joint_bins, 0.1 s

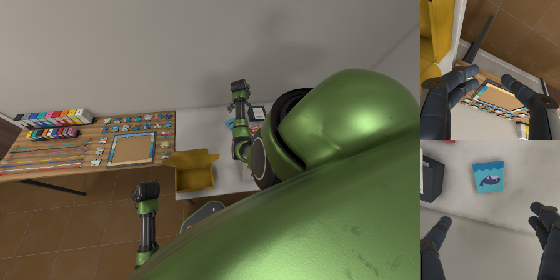R joints 37 24 83 -28 -76 -120, 539 -612 214, 20 -1 -98, 7 100 0, 117, tips 0 -68 146, 12 66 146, -12 66 147. L joints -28 -17 117 -37 -91 -64, 420 117 142, 38 -20 -90, 16 98 -15, 32, tips 0 25 145, 12 -24 147, -12 -24 146. Torso joints 739. Base. Camera 87 -41 949, 40 -30 -86, -59 -80 0

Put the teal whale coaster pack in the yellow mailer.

128 127 116 126 139 135 237 128 128 128 128 128 128 128 128 128 128 128 128 128 128 128 65 128 128 128 128 128 128 128 128 128 128 128 128 128
